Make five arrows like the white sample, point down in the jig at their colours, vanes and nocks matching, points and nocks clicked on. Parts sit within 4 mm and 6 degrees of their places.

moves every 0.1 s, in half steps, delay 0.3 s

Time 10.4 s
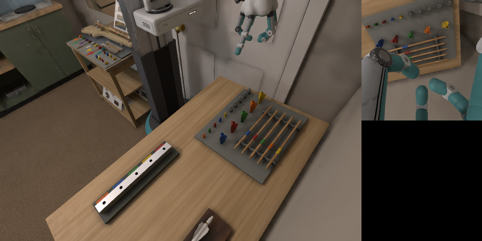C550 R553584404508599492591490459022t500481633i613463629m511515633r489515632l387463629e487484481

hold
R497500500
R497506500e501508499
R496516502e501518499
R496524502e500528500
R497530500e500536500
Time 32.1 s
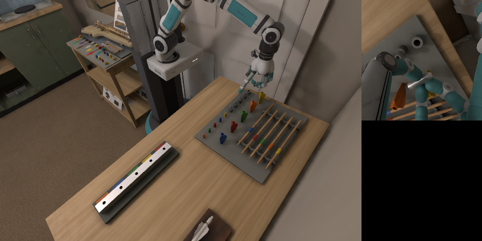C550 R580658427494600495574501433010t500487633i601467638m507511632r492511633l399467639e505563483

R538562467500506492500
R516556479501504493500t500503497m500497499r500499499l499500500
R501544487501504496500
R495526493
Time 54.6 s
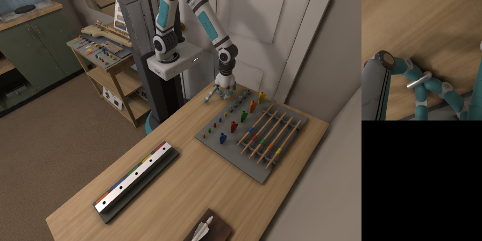C550 R536681440498600497572500430010t500485633i613463629m507510633r493510633l388463629e482549492

R529456494500496500500i494502505l504501503
R556446488501496499500t500502499i494502504r501498499l505501504
R580444485501494499500l505501504
R601444483500492500500
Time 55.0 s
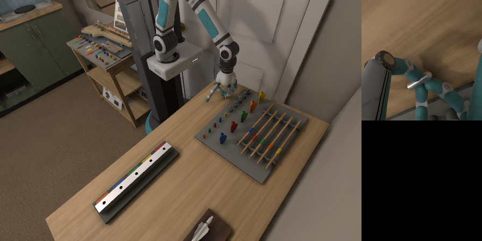C550 R539675439498600497573500431010t500487632i606466635m507510633r492510632l393465634e481548493

R611448481499490499500
R616456475498490496500
R616466472497490495500
R612480461493488493500
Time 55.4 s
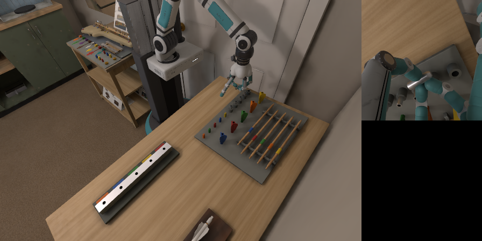C550 R560663435498600497577500436010t500486633i601467638m507510633r492510633l398466638e490552491

R608492451491490492500
R595514445495500493500
R579536444500510494500
R555552453503518497500
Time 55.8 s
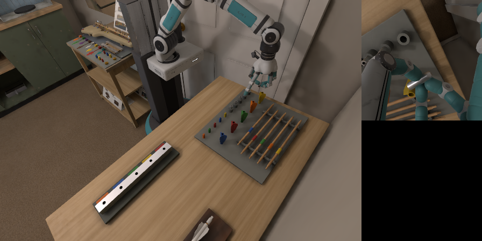C550 R585659427502600493581494442010t500486633i601467638m507510633r492510633l398466638e504561484

R534558468504520496500
R512550481503514497500
R499538489501508499500
R494524495
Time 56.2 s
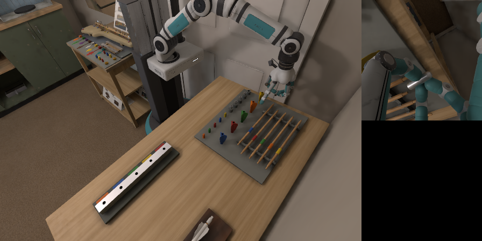C550 R599669418503600495574494433010t500486633i601467638m507510633r492510633l398466638e516576475

R496514496
hold
hold
hold
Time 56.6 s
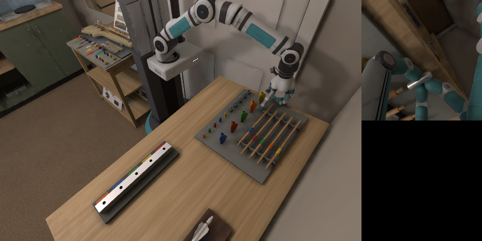C550 R599675416503600495572494431010t500486633i601467638m507510633r492510633l398466638e517579474

R496498499
R493500496
R490500494501502499500
R490498491
R490496491
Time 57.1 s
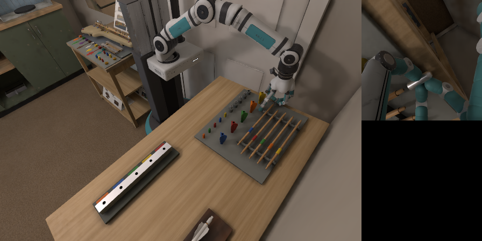C550 R598676415503600495572494431010t500486633i601467638m507510633r492510633l398466638e517579473

R491498492
R491498495
R493496496
R493494499
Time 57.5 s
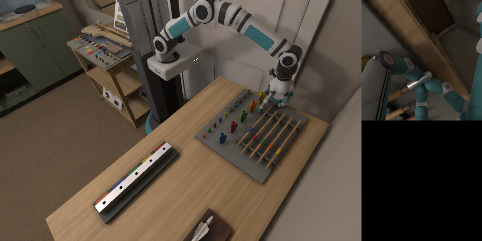C550 R597676413504600496571494430010t500486633i601467638m507510633r492510633l398466638e516579472

R493494499
R491494498
R493494496
R494496498
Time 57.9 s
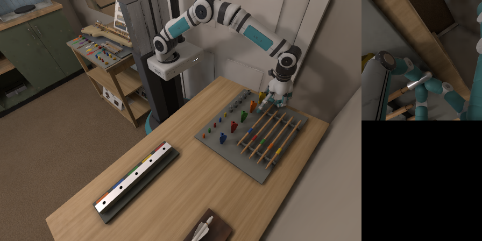C550 R596676413504600496571494430010t500486633i601467638m507510633r492510633l398466638e516578472

hold
R496498499
hold
Rt500503497m499498499r500499499l500501500
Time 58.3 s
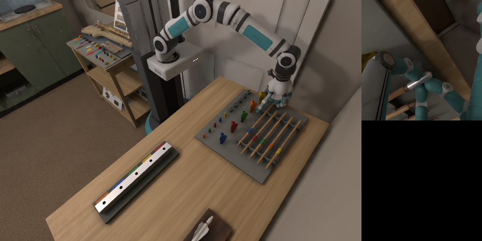C550 R595675412504600496571494430010t500486633i601467638m507510633r492510633l398466638e515578472

hold
hold
hold
R496498499
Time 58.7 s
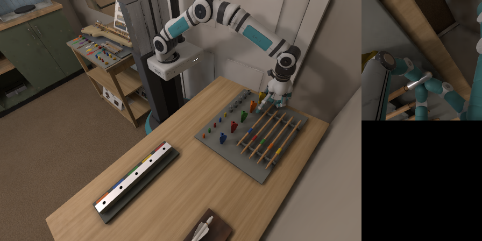C550 R595675412504600496571494430010t500487632i601467638m507510633r492510633l398467638e515578472

R494498495
R491498492
R493498493
R493498496
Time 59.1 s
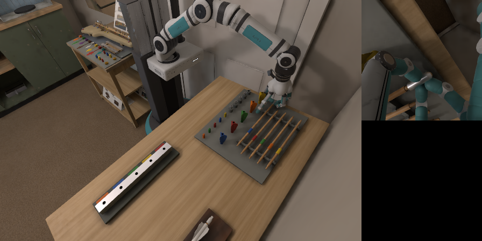C550 R594675412504600496571494430010t500487632i601467638m507510633r492511633l398467638e515578472

R497498500
R500498503t500502499r501498499
R503498505
R503498505
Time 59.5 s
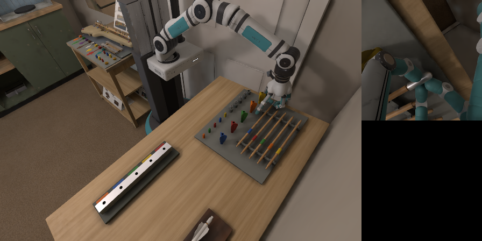C550 R594675411504600496571494430010t500487632i601467638m507510633r492511633l398467638e515578471

hold
hold
hold
R497496500t500501499m499499499r501499499
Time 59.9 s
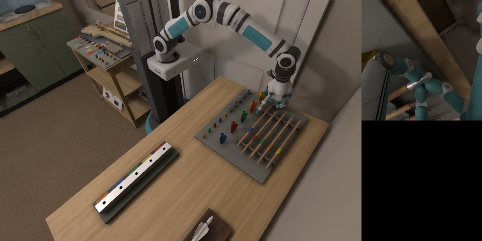C550 R595676412504600496571494430010t500487632i601467638m507510633r492510633l398467638e515578472

R497494500t500500499m500499500r500499500
R497490500t500499500m500501500r500501500
R497482500t500499500m501501500r499501500
R500466494499500499500t500499500r499502500
R498450485496502496500i502499499m501501500r499501500l498499499
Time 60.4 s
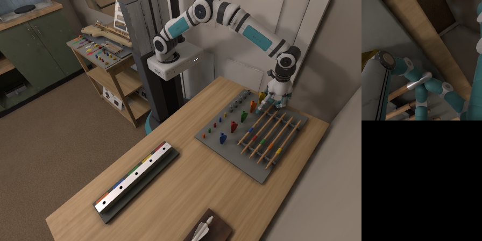C550 R595675412504600496571494430011t500486632i601467638m507511633r492511633l398467638e515578472

R488440465491502495500t500496500i507498495m503504500r498503500l494498495
R473440446490502494500i507497495m503504500r498504500l492497494
R448450432488502495500i508497494r498503500l492497494
R425462425486500498500i506498495l494498495
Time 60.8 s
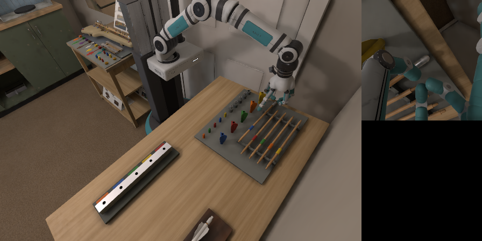C550 R594666408506600492571490430015t500484632i603466637m508512633r491512633l396467637e512575472

R411480429487498502500
R411500440489498506500l498499498
R430520459492498506500i503499497
R451532477496498504500
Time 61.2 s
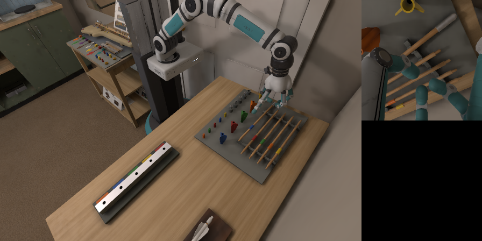C550 R580658392508598483570483431021t500481632i611464631m511515633r489515633l389464631e504569471

R472530489
R490522496499500501500
R497510500
hold
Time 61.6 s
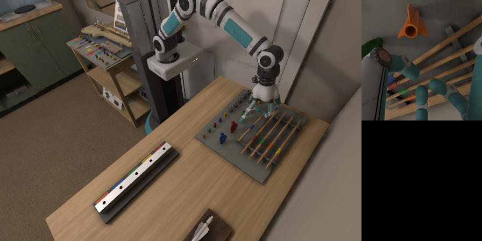C550 R569663386505598480572483433021t500481632i612464630m511515633r489515633l387463629e500568469

hold
R499504501
R499510501
R497520500
R497526500500498500500
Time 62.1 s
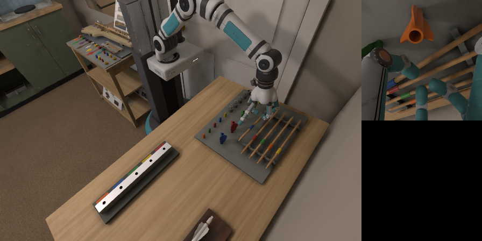C550 R569665386504598480572483433021t500481632i612464630m511515633r489515633l387463629e501568468

R499528499
R499524499
R497516497
R497510497
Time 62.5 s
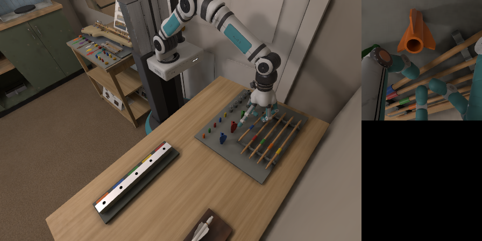C550 R569670386504598480572483433021t500481632i612464630m511515633r489515633l387463629e502570467

hold
hold
Rt500501501i501500499m499498500r501498500
Rt500504501m497495500r503496500
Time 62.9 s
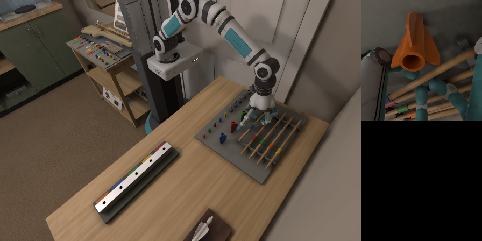C550 R569674385504598480573483433021t500481632i612464630m511515633r489515633l387463629e503571466

Rr503496500
Rt500505500m497495500r503496500
Rt500506499m497495499r503496499
Rm497495499r503496499
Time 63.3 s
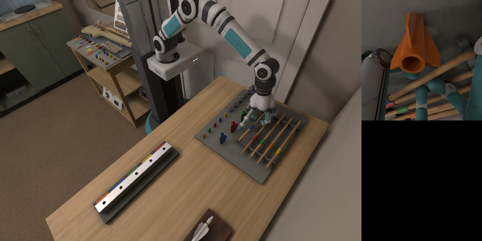C550 R569674385504598480572483433015t500484633i611464631m509512633r491512633l387463629e503571466

Rt500500499m499499499r503496499
Rt500504497m497496497r502497498l501500500
Rt500510491i499500501m494492491r505493492l503501503
Rt500516486i496501503m491488487r508489488l506502505
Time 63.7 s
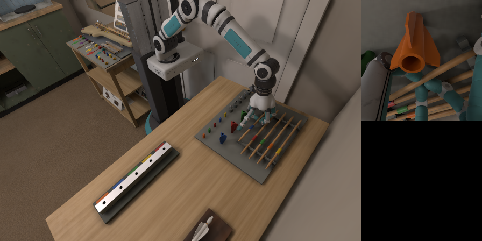C550 R569674385504598480572483433008t500487634i611464631m507509634r493509633l387463629e503571466

Rt500516486i493502505m490487487r509488488l506502506
Ri493502506m491488488r508489489l507502506
Rt500515488i494502505m492488489r508489490l506502505
Ri494502505l505502504
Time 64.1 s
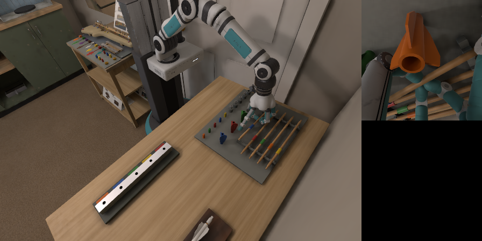C550 R569674385504598480572483433005t500489631i608465633m506508631r494508631l393465634e503571466

R497500500500500500500i493502505
hold
R497498500
R497496500
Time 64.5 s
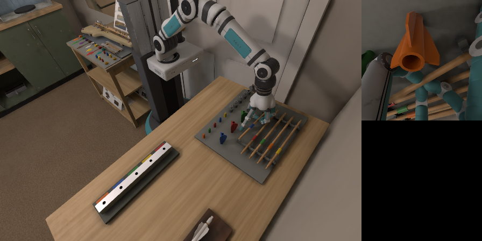C550 R569673385505598480573483433004t500489631i604466637m506508631r494508631l399467639e502571466

R496488499
R496476499
R499458499
R496440499
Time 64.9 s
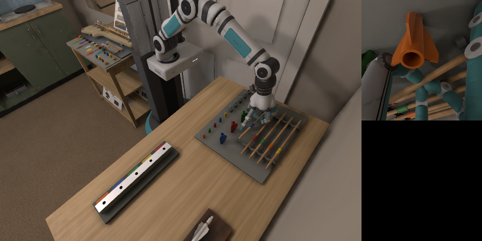C550 R569672385505598481573483433004t500489632i599468641m506508632r494508631l399467640e502571466

R484430491500502497500
R468428479501506496500
R440438465502508494500
R417450455501508493500
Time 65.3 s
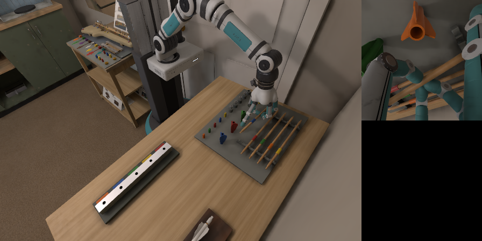C550 R568661384505598480572482433004t500490631i596469642m506508632r494508631l399467640e499567469

R399464451501506493500
R390474453501504496500
R383484454
R380486457499498499500
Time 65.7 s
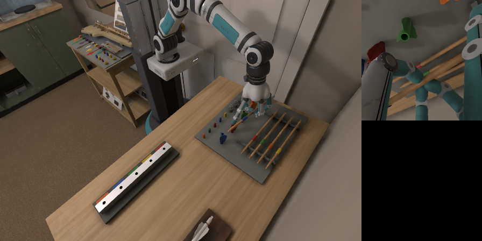C550 R552650375509598480567480429004t500490631i596469642m506508632r494508631l399467640e490562468

R379492462497496500500
R379492462495494503500
R379494465493492505500
R379494467492492503500
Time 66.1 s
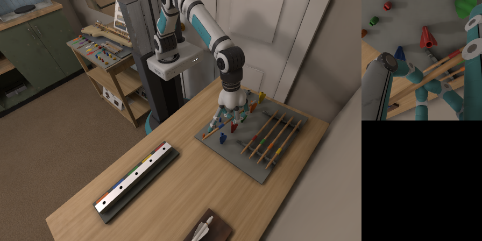C550 R526648366510597480568478430004t500490631i596469642m506508632r494508631l399467640e479559468

R378494469490492505500
R378492469489492506500
R378492472486492506500
R379494473485492508500
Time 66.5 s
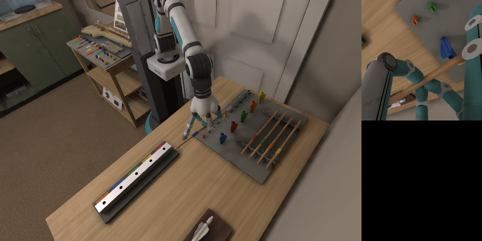C550 R500647358509596475573476435004t500490631i596469642m506508632r494508631l399467640e470557468

R378492475485492508500
R377492476485492511500
R377490479484492512500
R378490480482492514500
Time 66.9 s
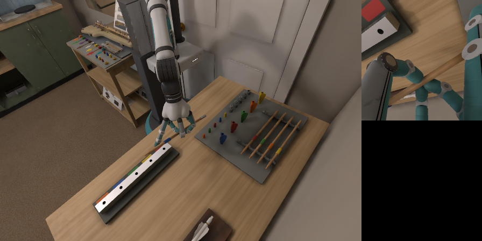C550 R474646351506594465578474443004t500490631i596469642m506508632r494508631l399467640e462555469

R377488482481492515500
R379486483483494517500
R387486488484494518500t500515486r507489491l501500501
R402490493485496516500
